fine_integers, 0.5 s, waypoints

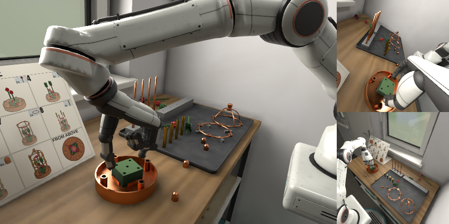R 548 349 84, 1 -1 -100, -34 -94 1, 43, tips 21 22 177, 21 110 178, 9 62 105, -14 56 93, -30 56 85. Base. Camera 232 758 412, 44 -82 -36, -86 -50 11
54822,34941,8432,30849,-5331,117,4279,2095,2185,17698,2134,11027,17769,865,6161,10506,-1386,5622,9273,-3020,5567,8462,0,0,0

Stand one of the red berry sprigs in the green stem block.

56691,33495,9467,30884,-4656,-12,3264,2111,2818,17625,2134,10027,17769,846,6215,10449,-1384,5703,9423,-3044,5600,8421,0,5,-1
